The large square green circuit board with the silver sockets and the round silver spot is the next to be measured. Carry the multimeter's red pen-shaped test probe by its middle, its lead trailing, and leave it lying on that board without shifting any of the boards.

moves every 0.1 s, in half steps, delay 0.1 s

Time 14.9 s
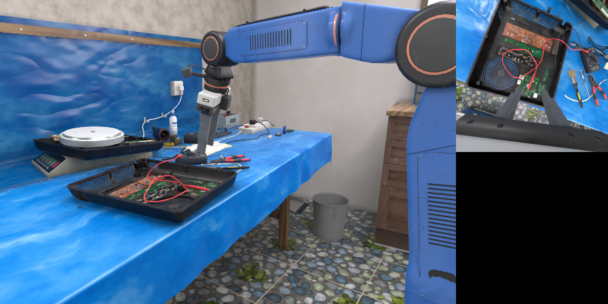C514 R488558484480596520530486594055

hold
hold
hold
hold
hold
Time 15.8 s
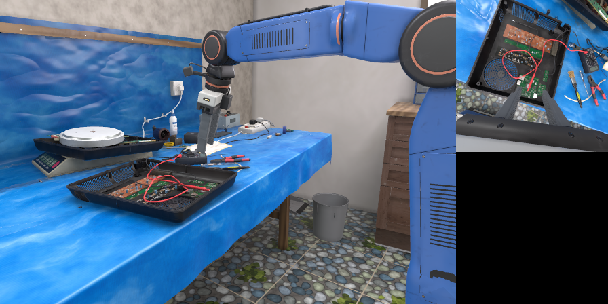C514 R488558484479596520530486594055

done
